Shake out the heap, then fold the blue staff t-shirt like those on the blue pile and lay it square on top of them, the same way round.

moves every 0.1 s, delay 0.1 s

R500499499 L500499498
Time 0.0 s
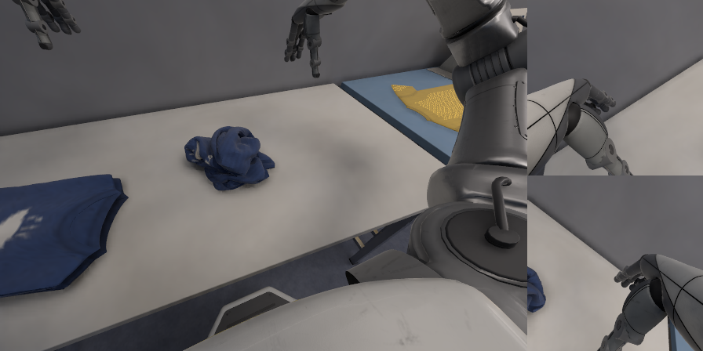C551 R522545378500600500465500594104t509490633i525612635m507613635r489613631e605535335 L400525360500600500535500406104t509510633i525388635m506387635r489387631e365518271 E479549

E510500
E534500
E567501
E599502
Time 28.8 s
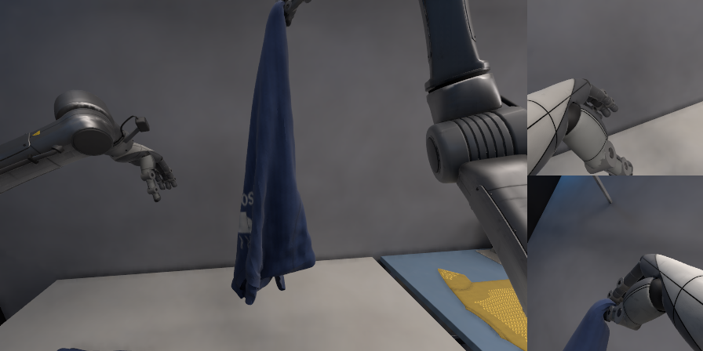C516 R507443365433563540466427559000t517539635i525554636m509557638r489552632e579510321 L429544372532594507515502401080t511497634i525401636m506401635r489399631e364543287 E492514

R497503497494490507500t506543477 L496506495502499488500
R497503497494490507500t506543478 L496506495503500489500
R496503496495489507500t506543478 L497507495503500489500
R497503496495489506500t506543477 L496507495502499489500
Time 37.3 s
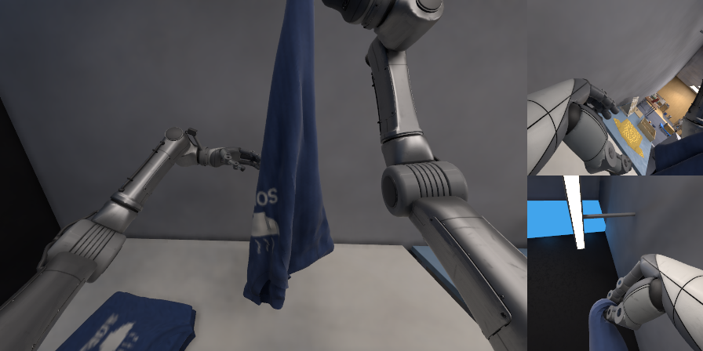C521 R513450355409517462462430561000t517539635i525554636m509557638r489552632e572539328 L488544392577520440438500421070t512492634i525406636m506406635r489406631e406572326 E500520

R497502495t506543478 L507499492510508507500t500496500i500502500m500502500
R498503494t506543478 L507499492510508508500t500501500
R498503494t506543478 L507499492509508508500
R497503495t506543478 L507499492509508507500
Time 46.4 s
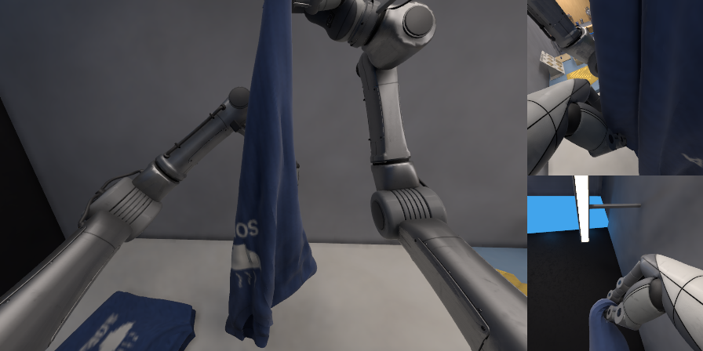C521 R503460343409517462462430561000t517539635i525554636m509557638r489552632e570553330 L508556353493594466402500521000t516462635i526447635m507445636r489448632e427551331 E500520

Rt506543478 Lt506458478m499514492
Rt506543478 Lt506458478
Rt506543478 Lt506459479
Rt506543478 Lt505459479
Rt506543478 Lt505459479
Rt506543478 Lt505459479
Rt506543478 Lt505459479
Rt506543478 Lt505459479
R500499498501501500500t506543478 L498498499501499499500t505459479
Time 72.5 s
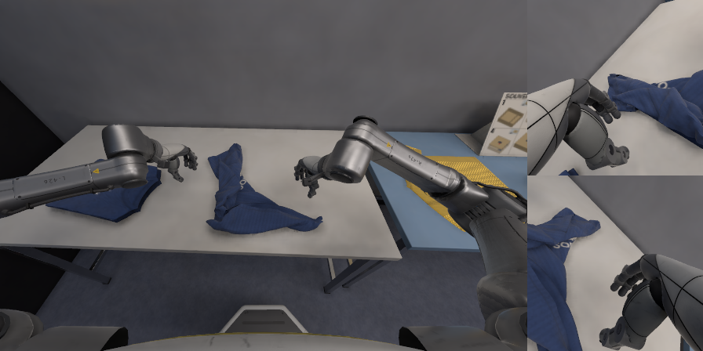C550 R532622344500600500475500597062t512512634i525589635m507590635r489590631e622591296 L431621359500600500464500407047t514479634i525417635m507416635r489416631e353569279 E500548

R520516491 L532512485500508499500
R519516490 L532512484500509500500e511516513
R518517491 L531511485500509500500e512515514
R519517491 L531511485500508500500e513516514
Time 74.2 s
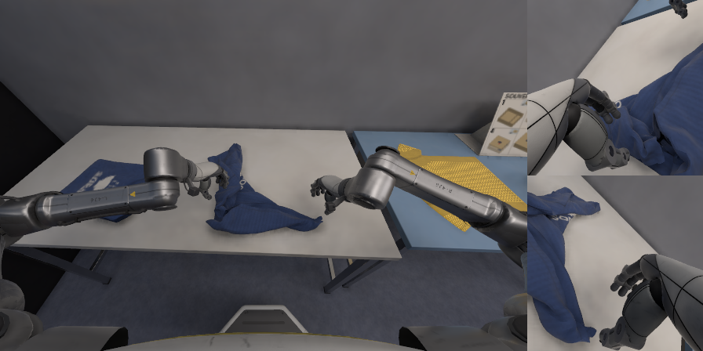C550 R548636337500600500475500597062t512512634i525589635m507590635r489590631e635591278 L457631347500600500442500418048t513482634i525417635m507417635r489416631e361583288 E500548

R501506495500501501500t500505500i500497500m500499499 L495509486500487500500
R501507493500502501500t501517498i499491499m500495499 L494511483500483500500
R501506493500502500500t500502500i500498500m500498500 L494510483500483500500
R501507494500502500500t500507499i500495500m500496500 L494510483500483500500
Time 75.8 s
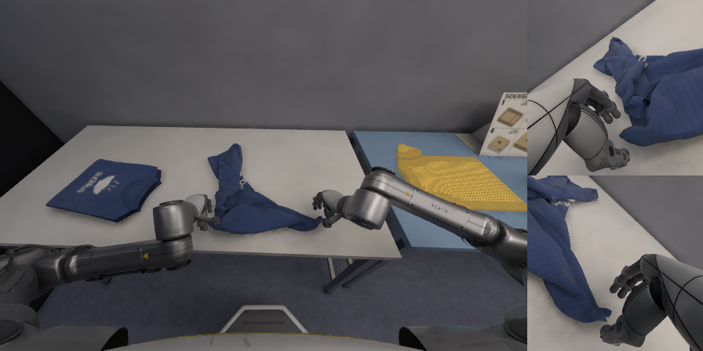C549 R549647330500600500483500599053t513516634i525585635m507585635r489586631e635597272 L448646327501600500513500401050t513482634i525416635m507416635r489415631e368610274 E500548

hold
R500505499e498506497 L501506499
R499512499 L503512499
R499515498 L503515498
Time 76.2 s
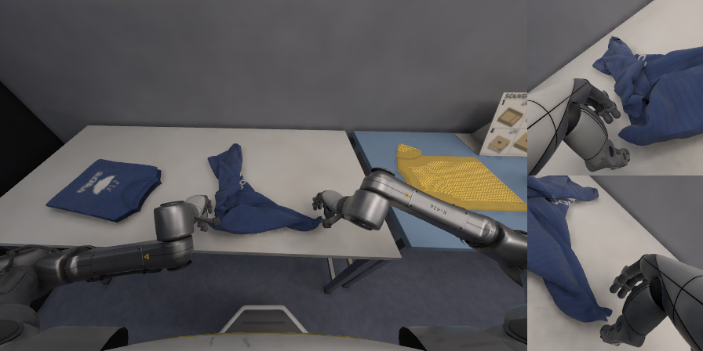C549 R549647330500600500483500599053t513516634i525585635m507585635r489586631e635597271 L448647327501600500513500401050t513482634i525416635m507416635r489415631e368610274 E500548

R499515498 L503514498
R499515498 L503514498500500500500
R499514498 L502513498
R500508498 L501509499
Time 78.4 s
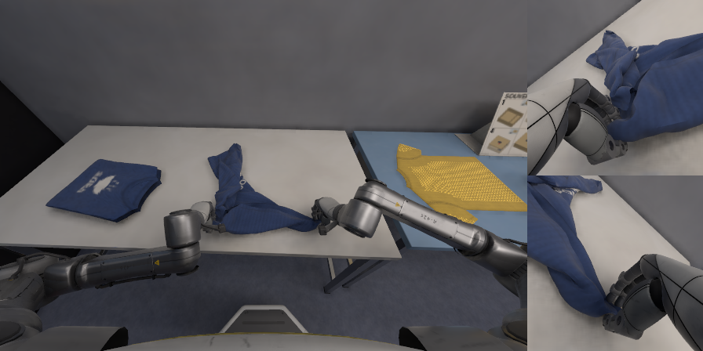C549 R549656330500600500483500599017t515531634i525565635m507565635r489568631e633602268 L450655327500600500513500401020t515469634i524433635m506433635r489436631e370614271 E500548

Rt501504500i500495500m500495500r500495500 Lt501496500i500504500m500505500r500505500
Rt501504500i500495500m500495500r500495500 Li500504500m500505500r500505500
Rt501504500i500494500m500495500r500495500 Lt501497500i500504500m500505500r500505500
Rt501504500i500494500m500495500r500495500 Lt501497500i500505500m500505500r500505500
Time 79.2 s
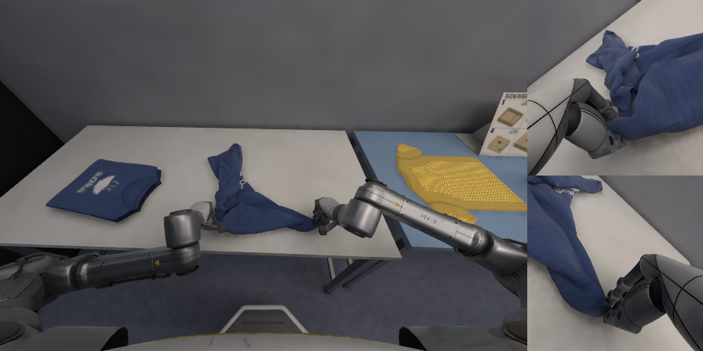C549 R549656330500600500483500599003t516536635i526554636m507556637r489556631e633602268 L450655327500600500513500401001t517461634i525443636m506445635r489448632e370614271 E500548

Rt504532487i495483493m499489494 Lt501496500i500505499
Rt506543478i492476488m498485491 Lt501493500
Rt506543479i494476488 Lt501494499
Rt506542479 Lt502482494i498509497m499506497
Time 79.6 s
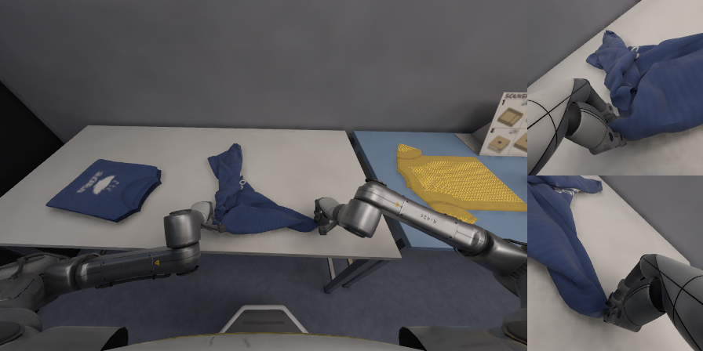C549 R549656330500600500483500599001t516538635i524552635m510557637r489552631e633602268 L450655327500600500513500401000t517461636i525446636m507447636r489449631e370614271 E500548

Rt506543479 Lt504467485i495518492m499510494
Rt506543478i493479489m495483492 Lt506457477i493523488m499514492
Rt506543478 Lt506458478
Rt506543478 Lt506459478
Rt506544478 Lt505460479m500512493
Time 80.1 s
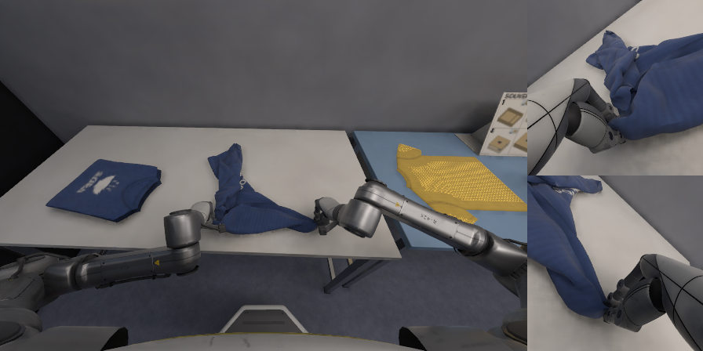C549 R549656330500600500483500599000t516537635i525551635m510557637r489552631e633602268 L450655327501600500513500401000t517457635i526446636m506448636r489449631e370614271 E500548

Rt506544478m496482491 Lt505461479
Rt506544478 Lt505461479
Rt506544478 Lt505462479
Rt506544478 Lt505462479
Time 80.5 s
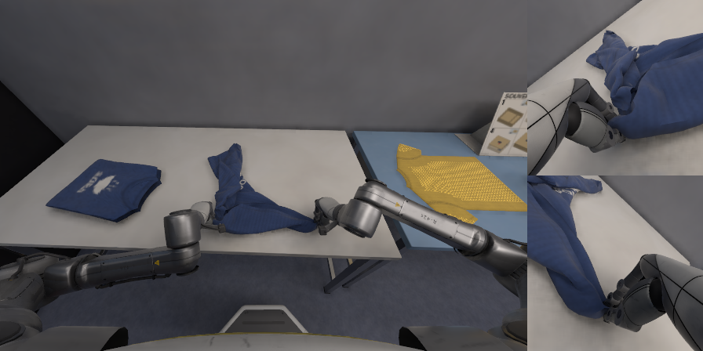C549 R549656330500600500483500599000t516538635i525551635m506557638r489552631e633602268 L450655327500600500513500401000t517456634i526445636m506448636r489449631e370614271 E500548

Rt506544478m499482490 Lt505462479
Rt506544478 Lt505462479
Rt506544478 Lt505462479
Rt506544478 Lt505462479
Rt506544478 Lt505462479
Rt506544478 Lt505462479
Rt506544478 Lt505462479
R500498499t506544478 L500498499t505462479
R500490501501500501500t506543478 L500490503501503500500t505462479
R501481505502499501500t506543478 L500481507502506500500t505462479e493485510
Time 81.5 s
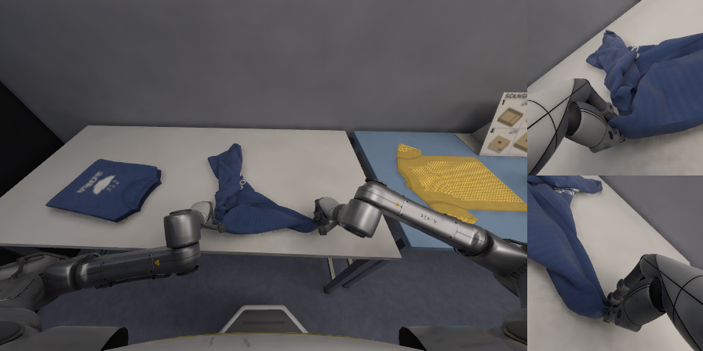C549 R549656330500600500483500599000t516538635i525551635m507557638r489552631e633602269 L450655327500600500513500401000t518455634i526445636m506448636r489449631e370614271 E500548

R501476507503499500500t506544478 L499477509503508500500t505462479e491481512
R501475507503499500500t506544478 L499476510503508500500t505462479e491482510
R501475506503500501500t506543478 L499475510503508500500t505462479e491482509
R501474506503500501500t506543478 L500475510504508500500t505462479e491481509
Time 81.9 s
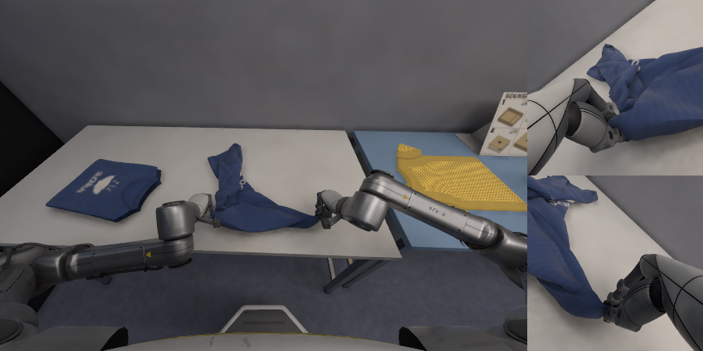C549 R549647333499600504482496598000t516538635i525551635m507557638r489552631e635597271 L450647331500600503503503400000t518455634i526445636m506448636r489449631e367607275 E500548

R501475506503499501500t506543478 L500476509504508500500t505462479e493486505
R501476507503499500500t506543478 L502475510503508499500t505462479e509521488
R501475507504499500500t506543478 L501475510503508499500t505462479e535563469
R501475506503499501500t506543478 L499476509503508500500t505462479e557580465
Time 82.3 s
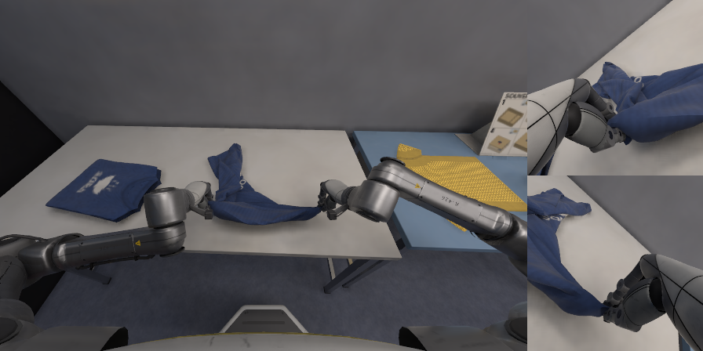C549 R550637336498600508482492598000t516538635i525551635m507557638r489552631e637592273 L451636336501600508491508401000t518456634i526445636m506448636r489449631e366606275 E500548

R501475506503499501500t506543478 L497477509504507501500t505462479e567569475
R501475507503500501500t506543478 L498476510504506501500t505462479e570553490
R501470509504500501500t506543478 L499471511504504501500t505462479e581543505
R501464512504500501500t506543478 L499465512505502500500t505462479e584530519
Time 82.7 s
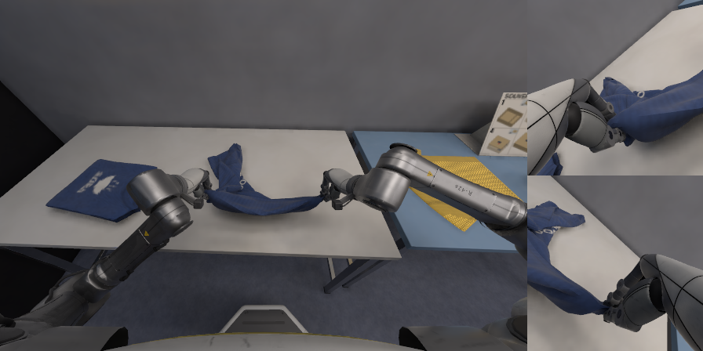C549 R550628339497599512481488597000t516538635i525551635m507557638r489552631e638587275 L450628340503599512481512403000t518456634i526445636m506447636r489449631e391634265 E500548

R501460513504500501500t506543478 L499462512505500500500t505462479e570513530
R501460513505500501500t506543478 L499461512504499500500t505462479e546497537
R500460512505500501500t506543478 L499460512504499500500t505462479e525487541
R499460512504500501500t506543478 L499460512504500500500t505462479e511482540
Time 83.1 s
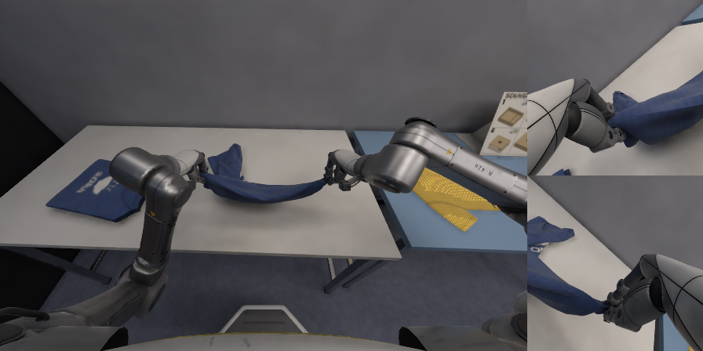C550 R550611345495598519481481596000t516538635i525551635m507557638r489552631e638579279 L450611346505598519478519404000t518455634i527445636m506447636r489449631e418641275 E500548

R499460513504500500500t506543478 L499460513505500500500t505462479e499478539
R500460513505500500500t506543478 L499459513505500499500t505462479e482472537
R500460512505500501500t506543478 L498460512504500499500t505462479e471468534
R500459512505500501500t506543478 L498460512504500499500t505462479e471466531
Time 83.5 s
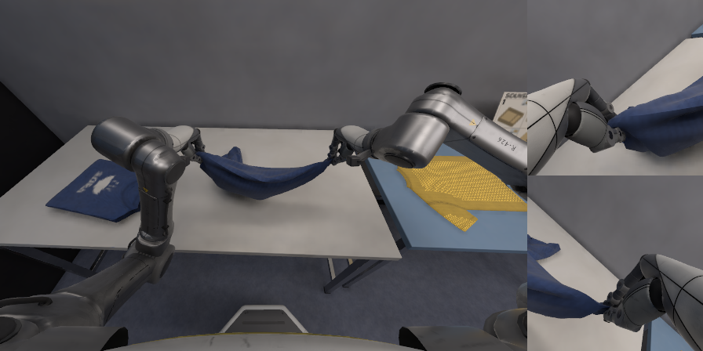C550 R551594351495597525481474595000t516538635i525551635m507556638r489552631e638572284 L450594352505597525479526406000t518456634i526445636m506447636r489449631e418631291 E500548

R500460512504500501500t506543478 L498460512505500499500t505462479e477467529
R500461513504500501500t506543478 L498460513505500499500t505462479e484468527
R500461513505500501500t506543478 L499460513505500498500t505462479e489469525
R500460513505500501500t506543478 L499460512505500498500t505462479e486466522
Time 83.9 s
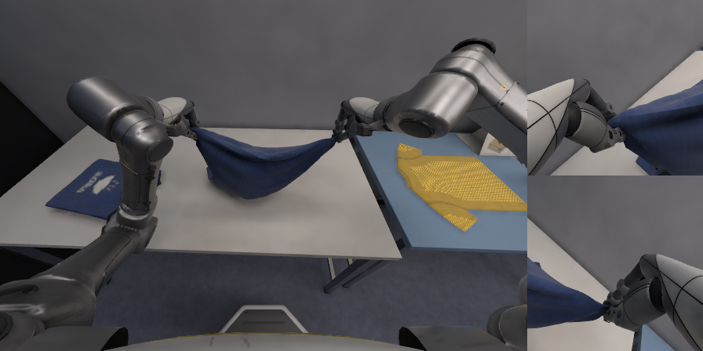C550 R551580356494595530482469593000t516538635i525551635m507556638r489552631e637565288 L450580357506595530479531407000t518455634i526445636m506447636r489449631e409617304 E500548

R500460512505500501500t506543478 L499460512505500499500t505462479e477462518
R500460512505500501500t506543478 L498460512505500499500t505462479e472459515
R500460512505500501500t506543478 L498460512505500498500t505462479e470458511
R500460512505500501500t506543478 L498460512505501498500t505462479e471457508
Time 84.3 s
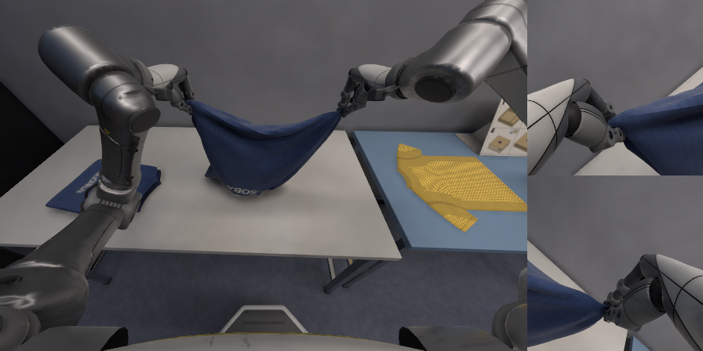C550 R552561363492592537482462591000t516538635i525551635m507556638r489552631e635558292 L450561364507593537480538410000t518455634i526445636m506447636r489449631e400600313 E500548

R500459509505500501500t506543478 L499459510505501498500t505462479e472455505
R500459506505500501500t506543478 L499459506505500498500t505462479e473455503
R500459504505500501500t506543478 L499459504505500499500t505462479e474454500
R500459504505500501500t506543478 L499459504505500499500t505462479e477455498
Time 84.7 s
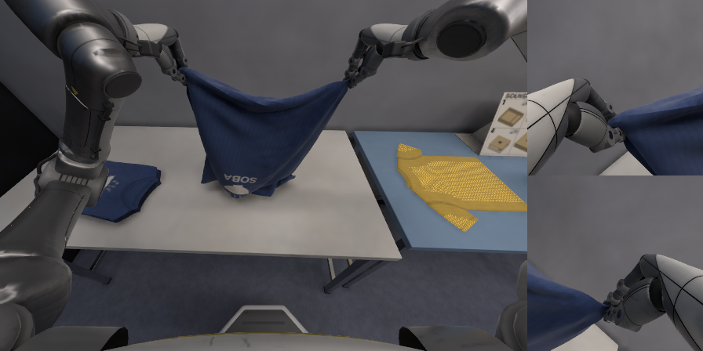C550 R552544368491590543482456588000t516538635i525551635m507556638r489552631e632551295 L450544369509590543480544412000t518455634i526445636m506447636r489449631e389581316 E500548

R500458505505500501500t506543478 L499459504505501498500t505462479e482458497
R500459505505500501500t506543478 L499459505505501498500t505462479e493466501
R500459505505500501500t506543478 L499459505505500498500t505462479
R501459504505501501500t506543478 L499459505505500499500t505462479
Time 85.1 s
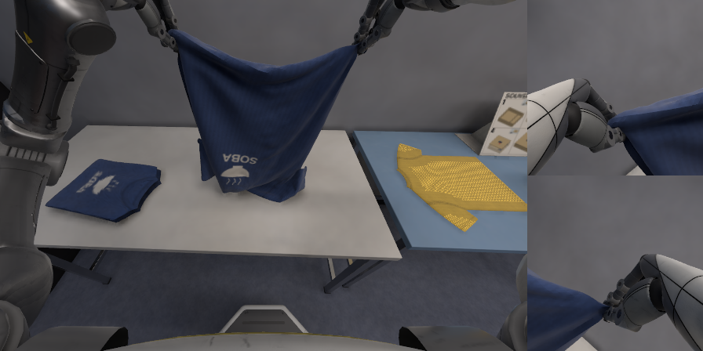C550 R552527371490587549483450585000t516538635i525551635m507556638r489552631e629544299 L449527372510587548481549415000t518455634i526445636m506447636r489449631e382562316 E500548

R501459504505501501500t506543478e489486510 L500459504505500499500t505462479
R500458504505500501500t506543478 L499459504505500499500t505462479
R500459504505500501500t506543478 L499459504505500499500t505462479
R500459504505500501500t506543478 L499459505505500498500t505462479
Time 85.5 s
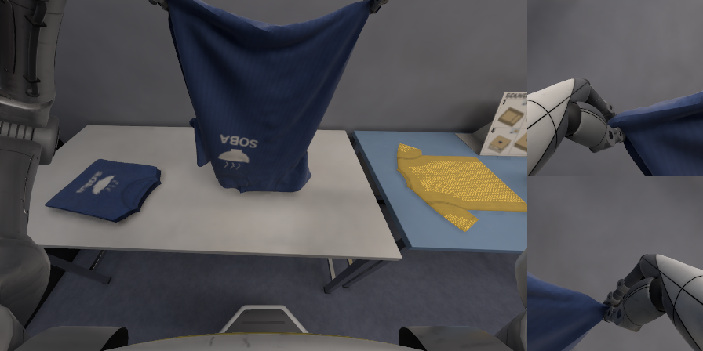C550 R552512373489584554484445582000t516538635i525551635m507556638r489552631e625536302 L449512374511584553482554418000t518456634i526445636m506447636r489449631e385551319 E500548

R500459504506500501500t506543478 L500459504506500498500t505462479
R501459504506500501500t506543478 L500459504506500499500t505462479
R500459504505500501500t506543478 L499459504505500499500t505462479
R500459505505500501500t506543478e485484509 L499459504505500499500t505462479
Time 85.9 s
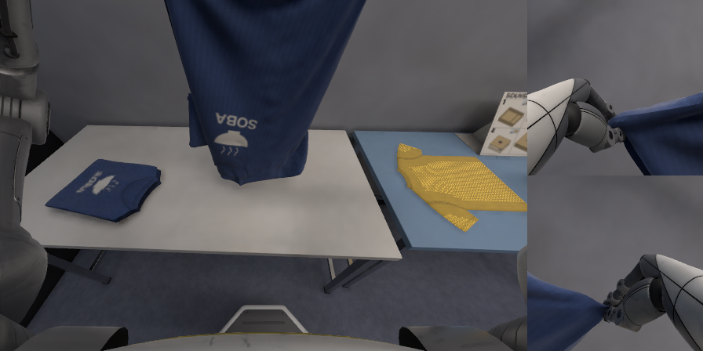C550 R553495376488580559484440578000t516538635i525552635m507557638r489552631e621528304 L449495377513580558483560422000t518456634i526445636m506447636r489449631e389540321 E500548

R500460505505500501500t506543478e484484509 L499459504505500499500t505462479
R500462504505500501500t506543478e486484506 L499461504505500499500t505462479
R500474502504501501500t506543478 L500474502504500499500t505462479
R500489499t506543478 L500489499t505462479
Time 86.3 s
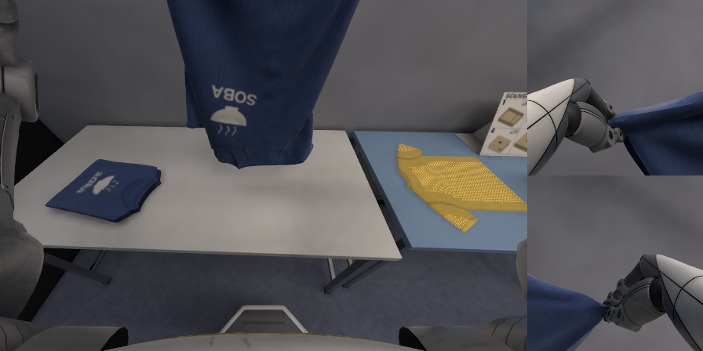C550 R553476379487576564485434574000t516538635i525552635m507557638r489552631e615520307 L449476380514576563483565426000t518456634i526445636m506447636r489449631e393529321 E500548

Rt506543478 Lt505462479
Rt506543478 Lt505462479
Rt506543478 Lt505462479
Rt506543478 Lt505462479
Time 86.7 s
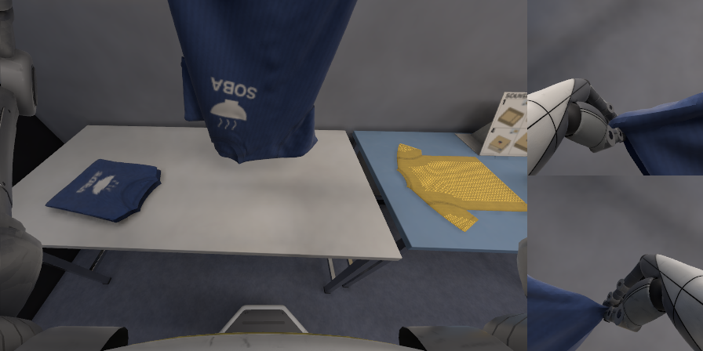C550 R553473379487574566486433573000t516538635i525552635m507557638r489552631e614519307 L449473380514575565484566427000t518456634i526445636m506447636r489449631e394528321 E500548

Rt506543478 Lt505462479
R499498497t506543478 L499499497t505462479
Rt506543478 Lt505462479
Rt506543478 Lt505462479
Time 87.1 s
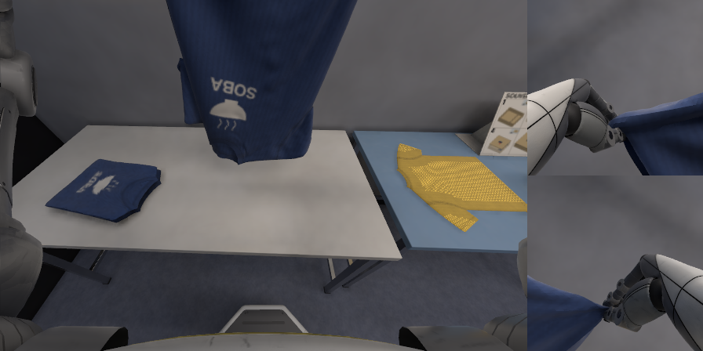C550 R553473379487574566486433573000t516538635i526552635m507557638r489552631e614519307 L449473380514575565484567427000t518456634i526445636m506447636r489449631e394528321 E500548

Rt506543478 Lt505462479
Rt506543478 Lt505462479
Rt506543478 Lt505462479 E500499
Rt506543478 Lt505462479 E500485
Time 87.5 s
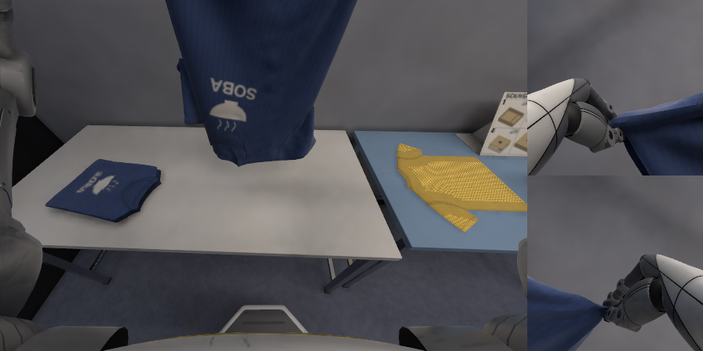C550 R553473379487574566486433573000t516538635i526552635m507557638r489552631e614519307 L449473380514575565484567427000t518456634i526445636m506447636r489449631e394528321 E500548

Rt506543478 Lt505462479 E500458
Rt506543478 Lt505462479 E500428
Rt506543478 Lt505462479 E500409
Rt506543478 Lt505462479 E500412
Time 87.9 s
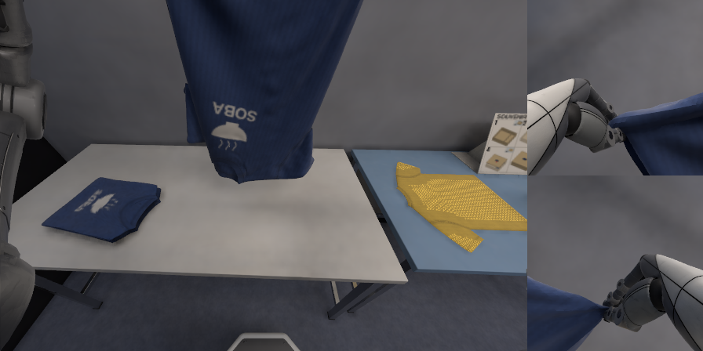C542 R553476378487574566486433573000t516538635i526552635m507557638r489552631e614522306 L449476379514575565484567427000t518456634i526445636m506447636r489449631e394531320 E500540

Rt506543478 Lt505462479 E500437
Rt506543478 Lt505462479
Rt506543478 Lt505462479
Rt506543478 Lt505462479
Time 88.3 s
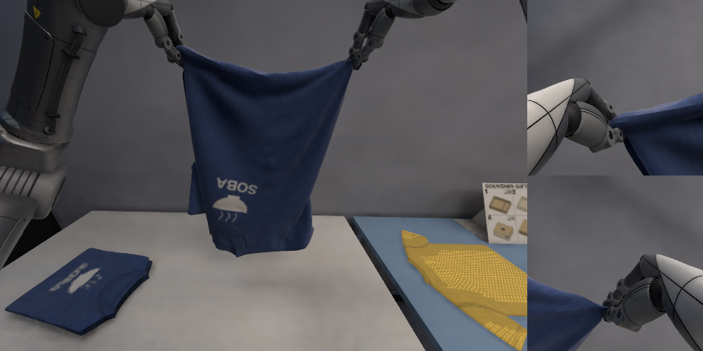C524 R552483377487574566486433573000t516538635i526552635m507557638r489552631e614528305 L449483378514575565484567427000t518456634i526445636m506447636r489449631e393538319 E500523

Rt506543478 Lt505462479
Rt506543478 Lt505462479
Rt506543478 Lt505462479
Rt506543478 Lt505462479
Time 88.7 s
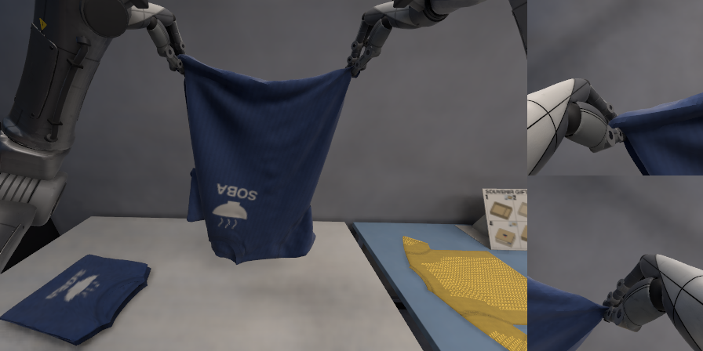C523 R552483377487574566486433573000t516538635i526552635m507557638r489552631e614529305 L449483378514575565484567427000t518456634i526445636m506447636r489449631e393538319 E500522

Rt506543478 Lt505462479
Rt506543478 Lt505462479
Rt506543478 Lt505462479
Rt506543478 Lt505462479
Rt506543478 Lt505462479
Rt506543478 Lt505462479
Rt506543478 Lt505462479
Rt506543478 Lt505462479
Rt506543478 Lt505462479
R501493498t506543478 L497505498t505462479
R503487498500499500500t506543478 L495512498t505462479
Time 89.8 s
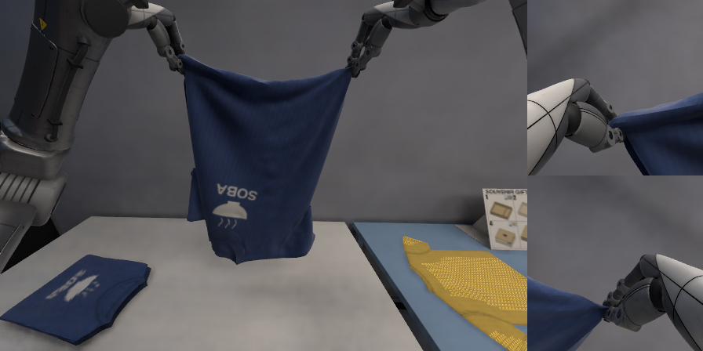C523 R552483377487574566486433573000t516538635i526552635m507557638r489552631e614529305 L449483378514575565484567427000t518456634i526445636m506447636r489449631e393538319 E500522

R503483498t506543478 L493516498t505462479
R503482498t506543478 L493516498t505462479
R504483498t506543478 L493516497500501499500t505462479
R504481501502500500500t506543478 L494512501501501499500t505462479
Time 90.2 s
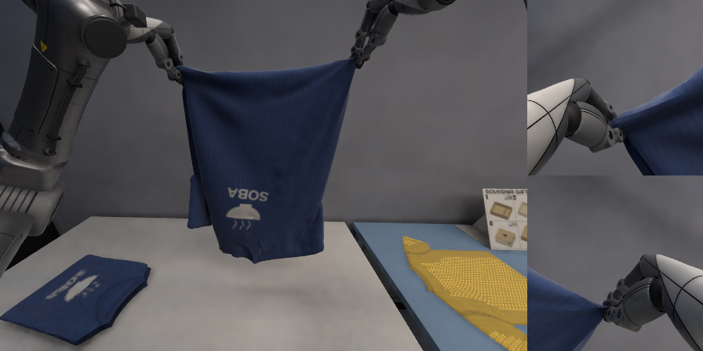C523 R554477377486574565485433573000t516538635i526552635m507557638r489552631e613525305 L447490378514575565484567427000t518456634i526445636m506447636r489449631e390544318 E500522

R503464527509500501500t506543478 L496484527509500498500t505462479
R501453550515500503500t506543478e469489518 L498461550515500497500t505462479
R500508511500501500500t506543478e496507507 L500509511499500500500t505462479
R500571455481501496500t506542478e530525490 L500571455481500504500t505462479
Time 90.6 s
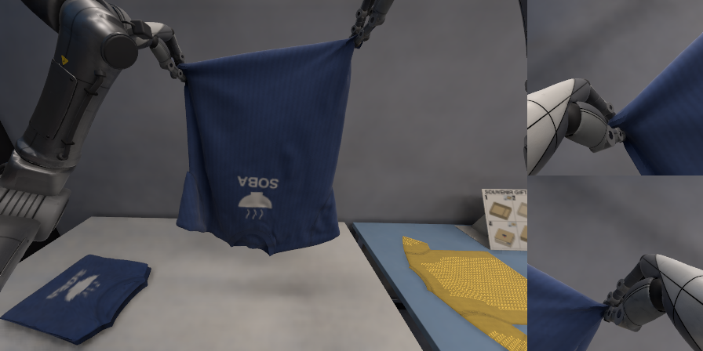C523 R555463388484567572486426566000t516539635i526552635m507557638r489551631e605520309 L445484389517567573485574435000t518456634i526445636m506447636r489449631e392546321 E500522

R502524475494501498500t506542478e513511496 L500524475494500501500t505462479
R501441531516500503500t506543478e471483513 L499440531516500497500t505462479
R499475516506499501500t506542478e487494507 L499474516506500499500t505462479
R498563462482500496500t506542478e525520490 L499562461483499504500t505462479
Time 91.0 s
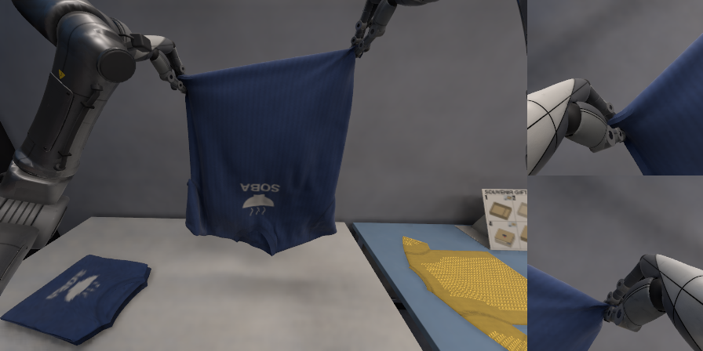C523 R555472382486572568485431571000t516539635i526552635m507557638r489551631e607522308 L445493383516572568485569430000t518456634i526445636m506447636r489449631e391548320 E500522

R501562454483501496500t506542478 L500561454483499504500t505462479
R502506482496501499500t506542478 L500505483496500502500t505462479
R501473510504500501500t506542478 L500472511504500499500t505462479
R500472522506500501500t506542478 L499471521506500498500t505462479
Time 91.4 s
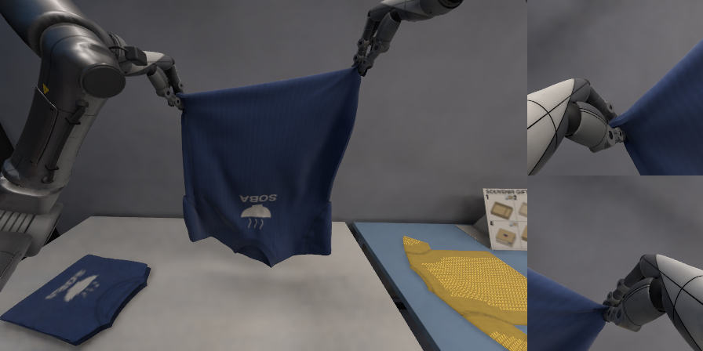C523 R555481375488578561484438577000t516539635i526552635m507557638r489551631e613526305 L445502376514578561483562424000t518455634i526445636m506447636r489449631e387553317 E500522

R499482517505500501500t506542478 L499482517505500499500t505462479
R500492506t506542478 L499492506t505462479
R500497497t506542478 Lt505462479
Rt506542478 Lt505462479
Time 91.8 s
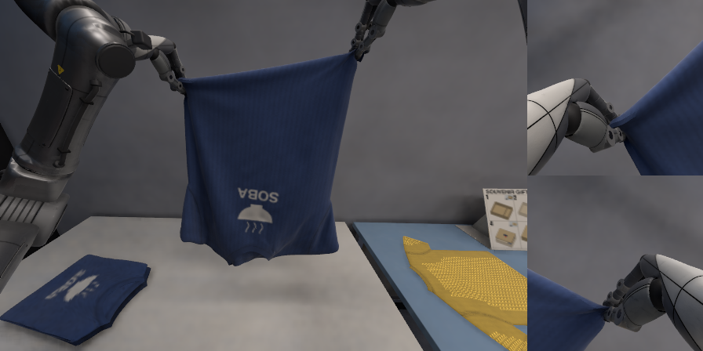C523 R555473382487575565485434573000t517539635i526552635m507557638r489551631e609522306 L445494383515574565484567427000t518455634i526445636m506447636r489449631e390549318 E500522

Rt506542478 Lt505462479
Rt506542478 Lt505462479
Rt506542478 L500501501t505462479
R500500501t506542478 L500501501t505462479
